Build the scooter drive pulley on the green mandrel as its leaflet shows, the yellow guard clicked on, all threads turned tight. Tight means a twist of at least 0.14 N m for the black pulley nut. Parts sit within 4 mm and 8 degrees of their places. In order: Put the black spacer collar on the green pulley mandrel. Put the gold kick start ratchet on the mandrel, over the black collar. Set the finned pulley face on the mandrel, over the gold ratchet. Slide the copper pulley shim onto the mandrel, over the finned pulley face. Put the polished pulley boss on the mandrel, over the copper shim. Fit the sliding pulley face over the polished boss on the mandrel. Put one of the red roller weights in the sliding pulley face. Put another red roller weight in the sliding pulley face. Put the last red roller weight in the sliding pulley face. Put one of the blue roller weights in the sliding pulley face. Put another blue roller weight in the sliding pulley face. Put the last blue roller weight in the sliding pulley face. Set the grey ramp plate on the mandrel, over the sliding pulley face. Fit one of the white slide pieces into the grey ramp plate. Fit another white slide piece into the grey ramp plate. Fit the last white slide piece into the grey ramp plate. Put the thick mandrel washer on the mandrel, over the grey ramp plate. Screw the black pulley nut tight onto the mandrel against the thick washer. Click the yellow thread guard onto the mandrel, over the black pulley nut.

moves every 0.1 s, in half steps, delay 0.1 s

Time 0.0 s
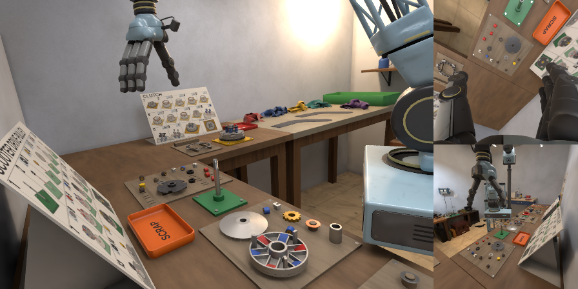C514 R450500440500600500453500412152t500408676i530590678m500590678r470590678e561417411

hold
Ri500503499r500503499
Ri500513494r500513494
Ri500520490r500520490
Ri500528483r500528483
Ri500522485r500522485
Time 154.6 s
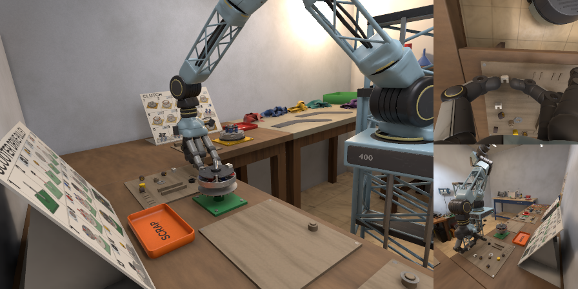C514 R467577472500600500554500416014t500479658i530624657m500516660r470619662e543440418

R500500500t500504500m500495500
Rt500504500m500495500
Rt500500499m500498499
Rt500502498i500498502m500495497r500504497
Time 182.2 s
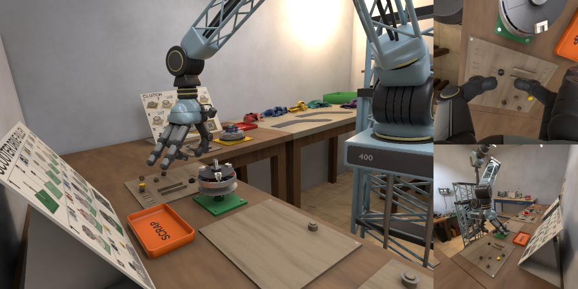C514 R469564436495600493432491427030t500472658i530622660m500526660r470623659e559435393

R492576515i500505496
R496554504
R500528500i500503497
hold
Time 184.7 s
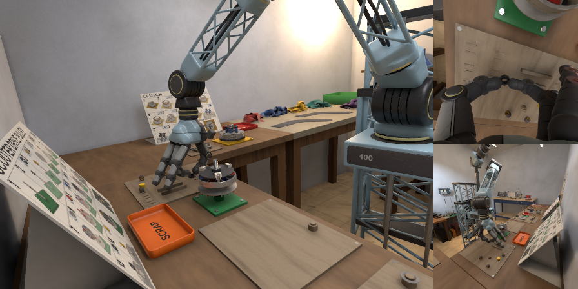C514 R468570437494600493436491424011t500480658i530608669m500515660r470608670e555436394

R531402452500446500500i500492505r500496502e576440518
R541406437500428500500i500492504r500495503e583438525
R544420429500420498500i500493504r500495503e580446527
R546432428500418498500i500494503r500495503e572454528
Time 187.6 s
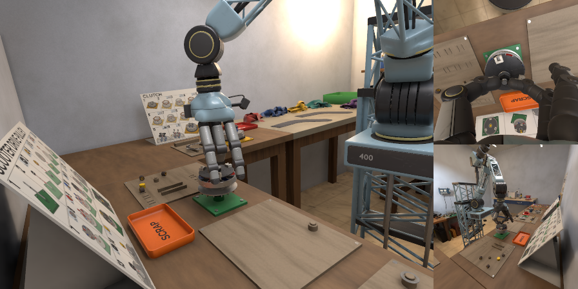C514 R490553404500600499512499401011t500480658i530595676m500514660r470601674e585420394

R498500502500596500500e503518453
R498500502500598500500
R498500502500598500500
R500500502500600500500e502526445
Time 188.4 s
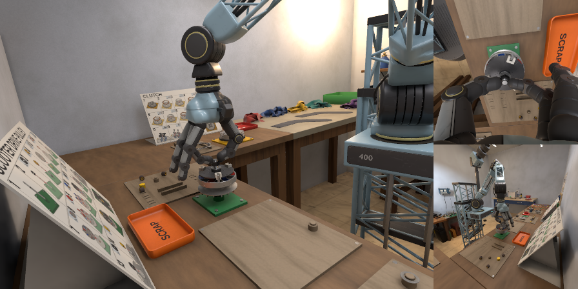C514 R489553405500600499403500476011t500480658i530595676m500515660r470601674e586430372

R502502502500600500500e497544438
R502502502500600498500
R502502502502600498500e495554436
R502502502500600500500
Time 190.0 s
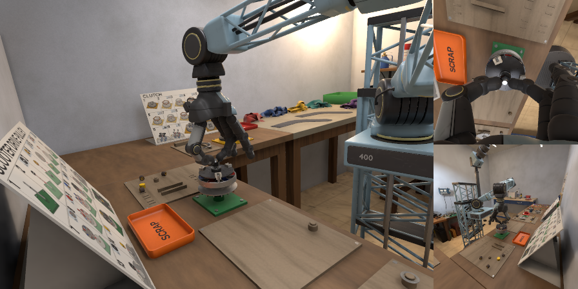C514 R490554405500600499584500555011t500480658i530595676m500515660r470601674e580473334

R500502498500580500500
R500502498500566500500
R500502498500546500500e493526491
hold
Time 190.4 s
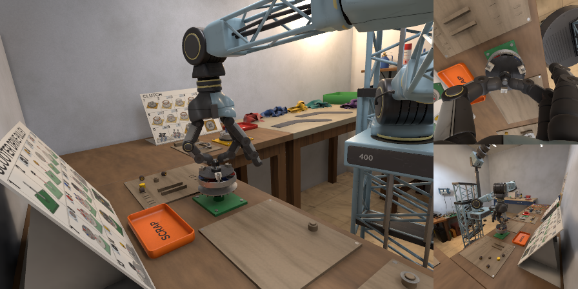C514 R490554405500600499599500512011t500480658i530595676m500515660r470601674e579480331

R498500500500504500500
Rt500505498m500488493
hold
Rt500502499m500494497
Rt500500499m500499500
R500502500500496500500t500499500m500501500
hold
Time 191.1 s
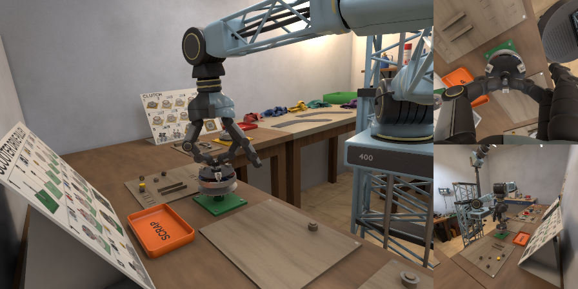C514 R490554405500600499600500507011t500480658i530595676m500515661r470601674e578481330

R500500500500486498500t500498500m500502500
R500500500500468498500t500498500m500502500
R498500500500446500500t500495500i500508496m500506500r500507496e505474511
R500500500500428502500t500494500i500517491m500508500r500513491
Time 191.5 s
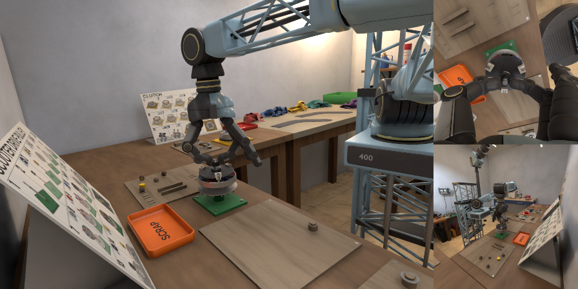C514 R490554405501600499597499523015t500479658i530595676m500517661r470601674e579478332

R500500500500416500500t500496500i500523486r500518488e510456519
R500498502500412500500i500519487r500516488
R498500502500412500500r500511491e509452525
R500500500500410500500i500507494r500505495
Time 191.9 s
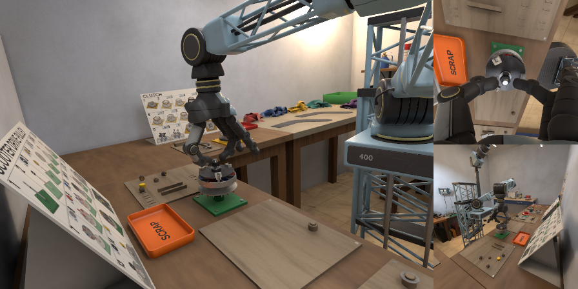C514 R490554405501600499566500575027t500474658i530619662m500524661r470619662e581468337

R500500500500408500500e509452529
R500500500500408500500i500503497m500500499
R498502500500408500500r500505496e510450533
R498502500500408500500
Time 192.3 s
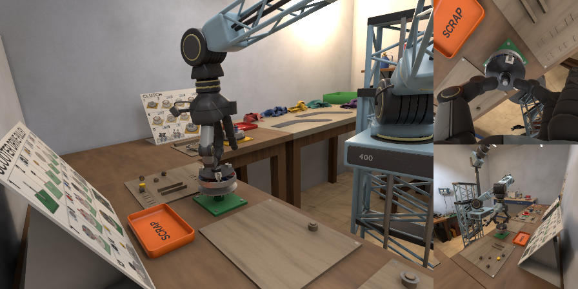C514 R490555405501600499505501600027t500474658i530623658m500524660r470619662e583457344

R500502500500408500500i500501499e508450539
R500502500498408502500r500504496
R500502500498406502500e507450545
R500500500500404500500
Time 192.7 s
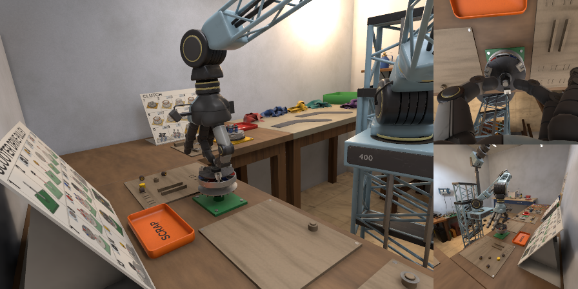C514 R489555405500600499440501580027t500474658i530624657m500524660r470622659e584446353

R500502498502404500500r500504496
R500502500500404500500r500503497e504454554
R500502500500402500500
R500502498500402500500e502458556
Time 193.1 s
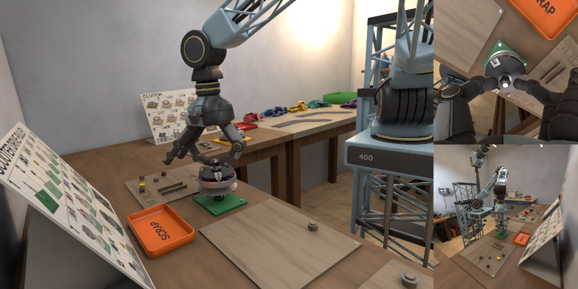C514 R489556405500600499402501521027t500474658i530624657m500524660r470621660e585436365

R500502498500400500500r500503497
R500502500500400500500e498464557
R500502500500400500500
R502502500500400500500r500503497e498472555
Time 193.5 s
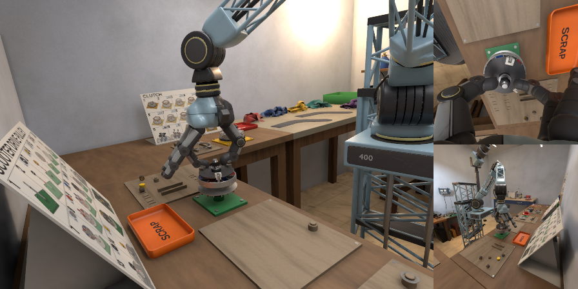C514 R489556405500600500413500450027t500474658i530624657m500524660r470619662e584428377

R502502500498400500500
R502502500498402500500r500503497e497478549
R500500500500404500500r500506494
R502502500500404500500r500507494
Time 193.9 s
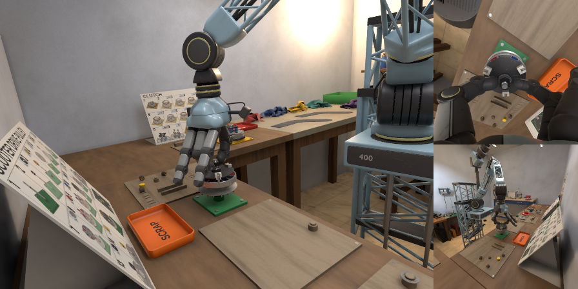C514 R489556405500600499469499405027t500474658i530624657m500524660r470618663e584423388

R500502500500406500500e497484543
R500500502500408500500r500504497
R502500498500420500500r500503497
R500498500498438500500e499492522
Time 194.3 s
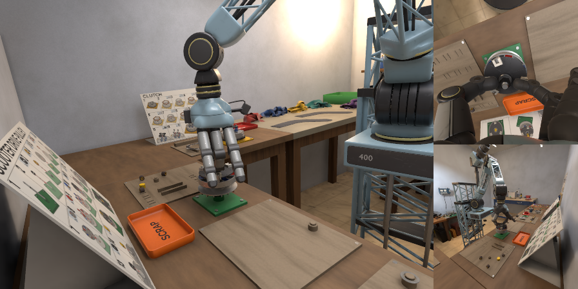C514 R490557404500600500537500407027t500474658i530624657m500524660r470623658e583420397

R500498502498466500500
R500500500500488500500
hold
hold
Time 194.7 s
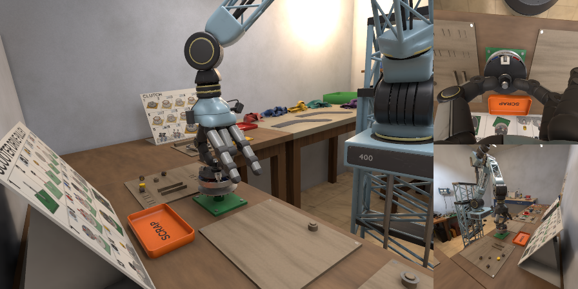C514 R490556405500600499556499417027t500474658i530624657m500524660r470625657e583419398

Rt500501500m500499500
R500500500500500500500t500505500m500495500
hold
Rm500495500
Rt500503500m500495500
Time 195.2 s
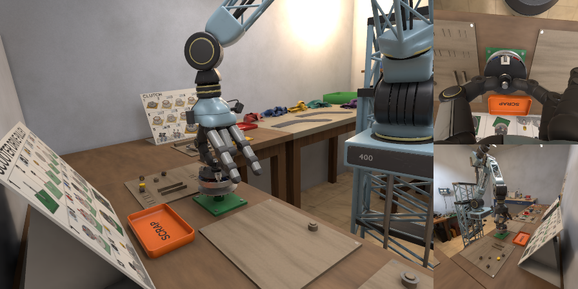C514 R490556405500600499556499417020t500477658i530624657m500520660r470625657e583419398

Rt500498500m500495500
Rm500495500
R500500500500504500500t500502498i500498502m500495497r500498502
R500500502500522500500t500508496i500493506m500490494r500493506
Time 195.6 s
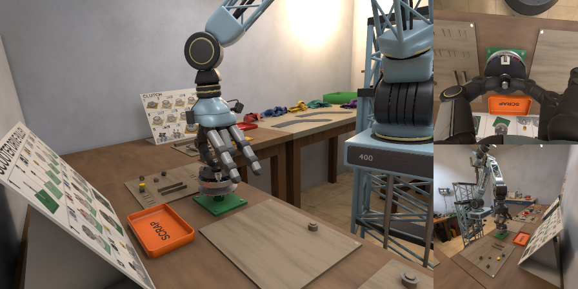C514 R490556404500600499556499417017t500476658i530624657m500516660r470625657e583419398

R500502502500546500500t500511495m500485491
R498500500500570500500i500492506r500492506
R498500500500586500500t500510496i500492506m500484492r500492506e504512463
R500500500500594500500i500492506r500492506
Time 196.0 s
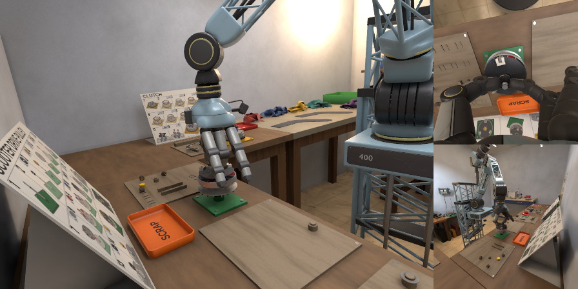C514 R490557405500600499520499402013t500479657i530616664m500516659r470617663e583421393

R500498500500596500500i500492505r500492505e505516453
R498500500500596500500i500492505r500492505
R498500500502598500500i500492505m500483491r500492505
R500500502500600500500i500492505r500492505e502528445
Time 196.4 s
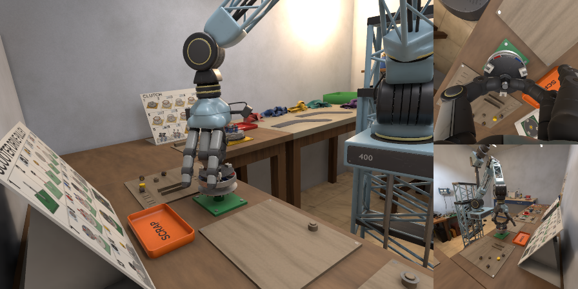C514 R489557405500600499452499412013t500480657i530607670m500516660r470607670e584425383

R500500502500600500500i500492504r500492505
R500500500500600500500
R500500502500600498500e499538440
R500500502500600498500i500496501r500499500
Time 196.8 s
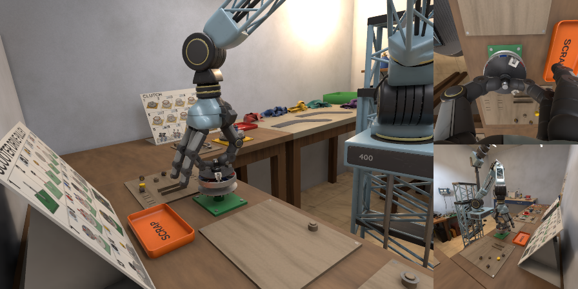C514 R489557405500600499405500468013t500480657i530598675m500516660r470599675e584432371

R500500502500600500500e497544438
R500500502500598500500
R500500502500596500500r500498501e495548442
R500500502500596500500
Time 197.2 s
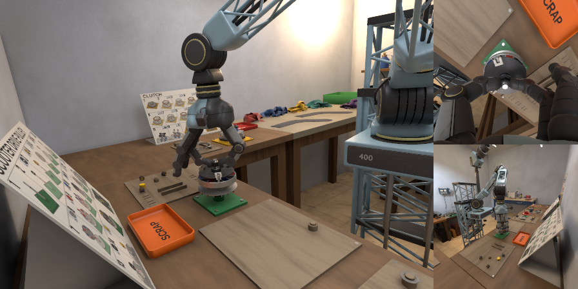C514 R489557405500600499408501539013t500480657i530594676m500516660r470598675e584441358

R500500500500596500500
R500500500500596498500e492554451
R502500502500594498500
R502500500500594500500e493556455
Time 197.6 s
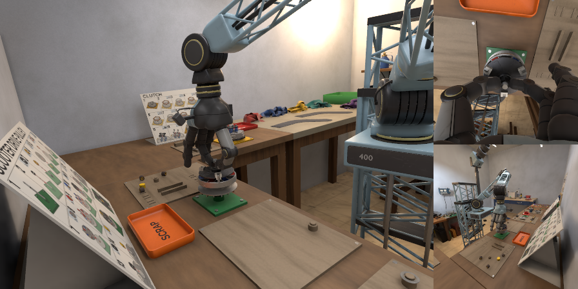C514 R489557405500600499456501590013t500480657i530594676m500516660r470596676e583452348

R502500502500592500500
R500500500500592500500e492554461
R500498500500592500500
R502498500500592500500e490554467
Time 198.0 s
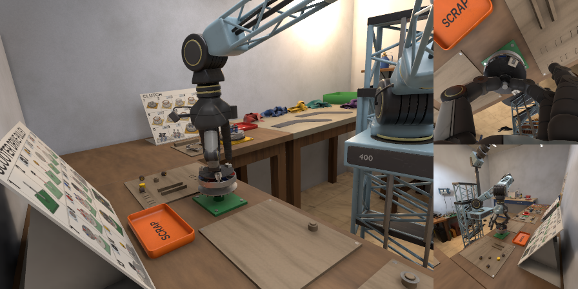C514 R490557405500600499522501597013t500479658i530594676m500516660r470596676e581463339

R502500500500590500500
R500500500500590500500e489550475
R500498500500588500500
R500498500500588498500e488548479
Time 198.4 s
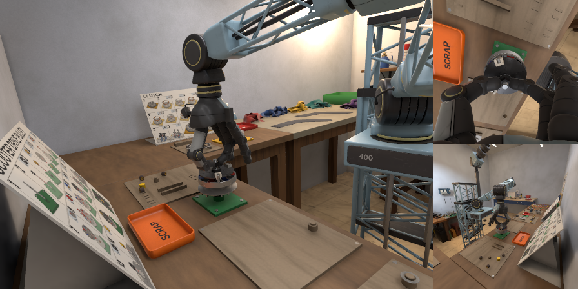C514 R490557405500600499578500563013t500479658i530594676m500516660r470596676e580474334

R500498500498582500500
R500500500500568500500e490536487
R500498500500546500500
R500498500500522500500
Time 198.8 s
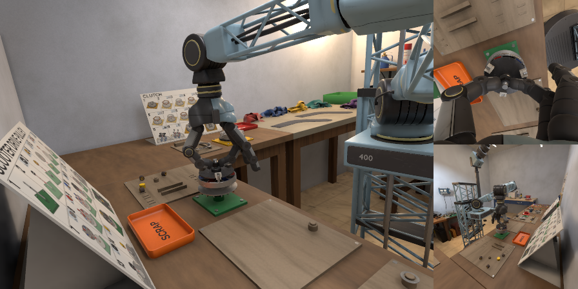C514 R490557405500600500599500513013t500480658i530594676m500516660r470596676e578482331

hold
R500498500500500500500
hold
Rt500505497m500491495
Rt500501500m500499500
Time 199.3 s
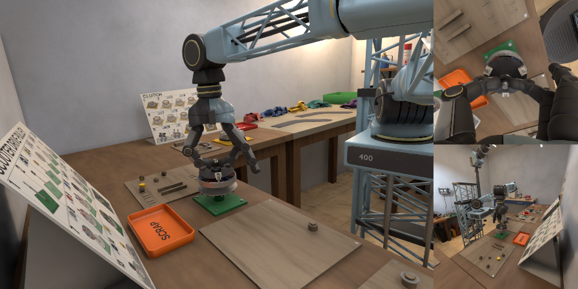C514 R490557405500600499600500507013t500479658i530594676m500516660r470596676e578482331

R500498500500498500500t500499500m500501500
hold
R500500500500490500500t500499499
R500500500500472500500t500499499m500500499e500490504
R500500500500450500500t500495499i500504498m500505499r500504498
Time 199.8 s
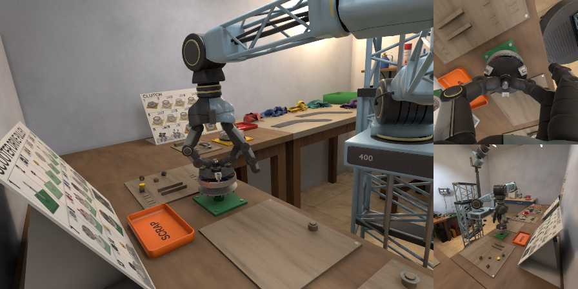C514 R490557405500600499599500513017t500478658i530594676m500518660r470596676e578481331

R500500500500430500500t500493500i500514493m500508499r500516491e508466513
R500500500500418500500t500495501i500522487r500517490
R500500500500412500500t500499500i500520488m500503500r500516490e509454523
R500498502500410500500t500501500r500514490
